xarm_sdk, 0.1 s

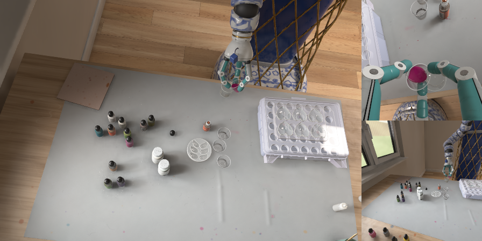R 512 -317 79, 59 7 -81, -57 -67 -48, 32, tips 0 -26 147, 16 10 144, -23 14 147. Camera 1065 -510 944, -42 3 -91, -11 99 9
arm.set_servo_cartesian([512.3, -316.6, 78.5, -149.4, -20.7, -51.9])
arm.set_gripper_position(191)
arm.move_thumb(0.0, -26.0, 146.5)
arm.move_index(16.4, 9.6, 144.4)
arm.move_middle(-22.7, 14.3, 146.8)

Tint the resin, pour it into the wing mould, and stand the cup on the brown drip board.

arm.set_servo_cartesian([511.4, -317.3, 79.3, -146.4, -19.6, -53.0])
arm.set_gripper_position(102)
arm.move_thumb(0.0, -20.9, 144.4)
arm.move_index(16.3, 9.6, 144.4)
arm.move_middle(-17.9, 7.5, 144.3)
